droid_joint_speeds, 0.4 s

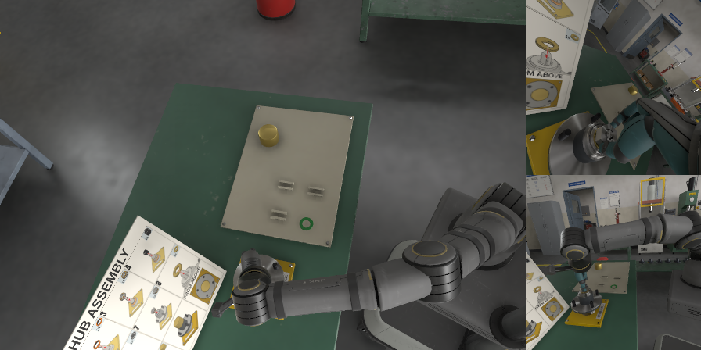R joints -75 60 -55 51 8 84 90, 464 349 120, 1 0 -100, 63 -78 0, 14, tips 10 21 104, 13 56 105, 6 37 53. Torso joints 527. Base. Camera 201 484 1059, 35 -33 -88, -84 -52 -14

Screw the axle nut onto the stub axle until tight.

[-0.01, 0.00, 0.00, 0.01, 0.00, 0.00, 0.01, 1.00, 0.000, 0.000, 0.000, 0.000, 0.000, 0.000, 0.000, 0.000, 0.000, 0.000, 0.000, 0.000, 0.000]
